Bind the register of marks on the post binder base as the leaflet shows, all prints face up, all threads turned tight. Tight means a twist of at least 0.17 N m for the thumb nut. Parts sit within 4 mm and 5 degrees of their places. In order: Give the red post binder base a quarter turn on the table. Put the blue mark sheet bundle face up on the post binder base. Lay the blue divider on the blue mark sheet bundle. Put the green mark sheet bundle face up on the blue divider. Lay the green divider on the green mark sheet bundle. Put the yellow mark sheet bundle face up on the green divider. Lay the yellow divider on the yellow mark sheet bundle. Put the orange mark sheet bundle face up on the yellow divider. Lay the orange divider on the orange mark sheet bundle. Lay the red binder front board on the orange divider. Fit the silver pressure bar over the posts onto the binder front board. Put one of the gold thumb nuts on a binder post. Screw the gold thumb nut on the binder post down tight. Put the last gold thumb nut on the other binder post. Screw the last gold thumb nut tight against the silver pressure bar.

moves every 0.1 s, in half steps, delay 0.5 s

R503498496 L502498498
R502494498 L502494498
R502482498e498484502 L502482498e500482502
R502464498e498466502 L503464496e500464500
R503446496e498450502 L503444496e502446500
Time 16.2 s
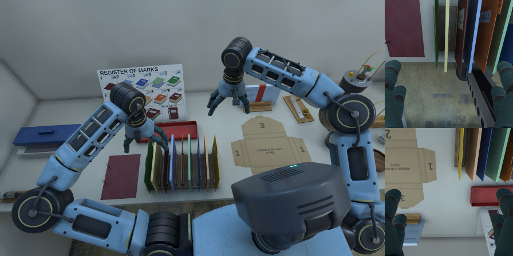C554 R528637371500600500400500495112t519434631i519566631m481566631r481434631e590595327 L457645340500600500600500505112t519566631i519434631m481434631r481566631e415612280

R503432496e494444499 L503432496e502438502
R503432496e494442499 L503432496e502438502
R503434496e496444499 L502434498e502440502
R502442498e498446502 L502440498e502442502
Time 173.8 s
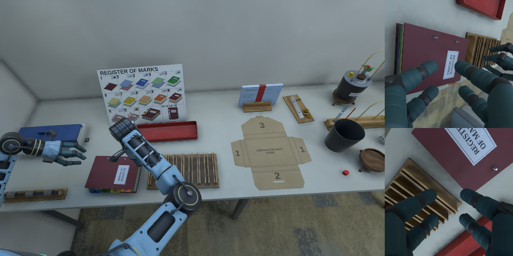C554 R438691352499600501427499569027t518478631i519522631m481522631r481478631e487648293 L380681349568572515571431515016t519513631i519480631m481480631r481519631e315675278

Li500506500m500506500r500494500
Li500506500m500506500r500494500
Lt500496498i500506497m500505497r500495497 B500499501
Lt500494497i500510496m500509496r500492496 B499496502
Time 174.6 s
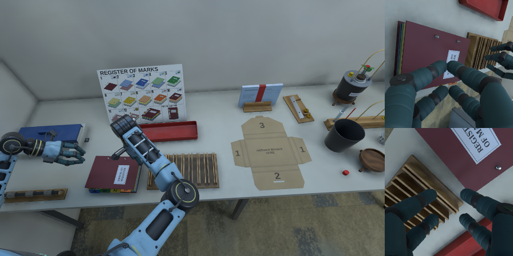C554 R438691352500600500427500568027t518478631i519522631m481522631r481478631e486648293 L380681349567573514571431516000t519505632i519491632m481493632r481507632e316675278

Li500505498 B494473513
Lt500497499 B494468515
B493464517
B492460519
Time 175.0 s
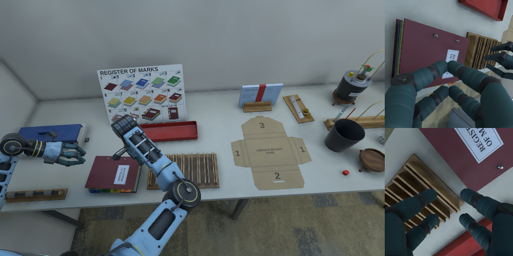C554 R440691351500600500426500567027t518478631i519522631m481522631r481478631e491648294 L382681347567573515571431517000t519504631i519492631m481493631r481506631e320675275

B491456521
Li500504498 B491452522
Lt500498499 B490449524
B489446526
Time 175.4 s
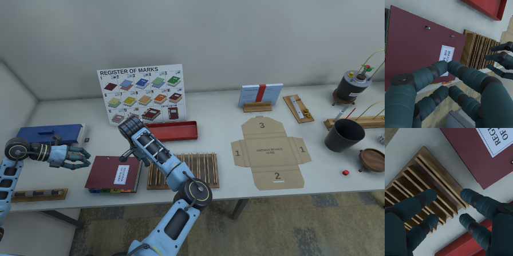C554 R447691350500600500423500564027t518478631i519522631m481522631r481478631e501648294 L390681344566573518570431520000t519505631i519492631m481493631r481506631e331675269

B489442528
B488439529
B488437530
Lm500503498 B487434531
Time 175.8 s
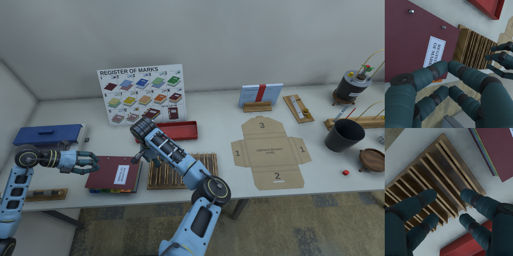C554 R459691349500600500419500559027t518478631i519522631m481522631r481478631e516648297 L402681338565573522569431524000t519505631i519492631m481493631r481506631e348675260

B487432532
Lr500497498 B487430533
B487429533
B486427534
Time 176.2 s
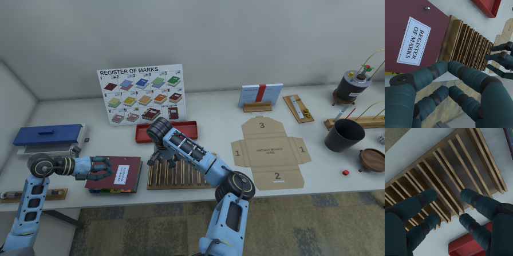C554 R473691348500600500415500552027t518478631i519522631m481522631r481478631e535648301 L417681333563573527566431530000t519505631i519492631m481493631r481506631e371675250

B486426535
B486426536
B486426535
B486425535
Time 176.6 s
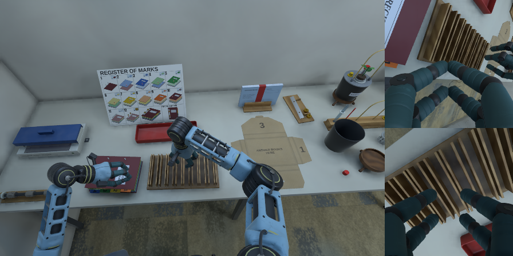C554 R490691348500600500410500543027t518478631i519522631m481522631r481478631e557648308 L436681328560573533563431536000t519505631i519492631m481493630r481506630e398675241

B487425535
B487426536
Li500503498 B486427535
B486428534
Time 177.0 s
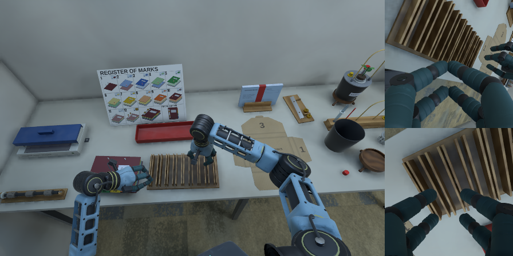C554 R509691351500600500406500534027t518478631i519522631m481522631r481478631e579648317 L457681325556573539559431542000t519505631i519492631m481493630r481506630e428675234

R501498496 B487429533
B487430533
Lt500499499 B487432532
B488435531
